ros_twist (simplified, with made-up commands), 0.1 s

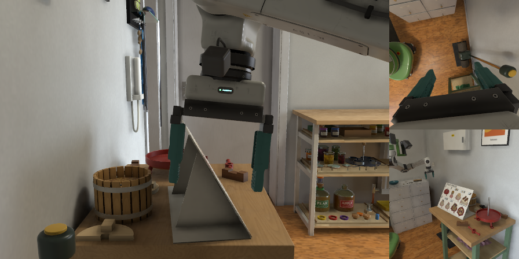R 694 359 276, 3 17 -99, 88 46 10, 94. Base. Camera 500 750 410, 49 -86 -17, -87 -50 -1

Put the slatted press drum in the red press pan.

twist: {linear: {x: 0.000, y: 0.000, z: 0.000}, angular: {x: 0.00, y: 0.00, z: 0.00}}
gripper: {position: 0.094}
cmd_vel: {linear: {x: 0.098, y: -0.198}, angular: {z: 0.17}}
